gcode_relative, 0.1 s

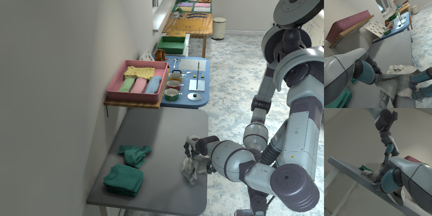R 369 180 755, 78 20 -60, 57 16 80, 0, tips 19 50 153, 31 63 155, 4 59 154. L 473 183 862, 12 -16 -98, -57 80 -20, 0, tips 19 -52 153, 31 -63 155, 4 -62 155. Base. Camera 456 1285 1892, 13 -82 -56, -99 -15 -1

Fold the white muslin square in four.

T1 G91 G1 X0.3 Y-0.7 Z2.9 A-0.3 B0.7 C1.0 S0.0
T2 G91 G1 X1.4 Y0.1 Z1.9 A0.2 B0.0 C-0.5 S0.0
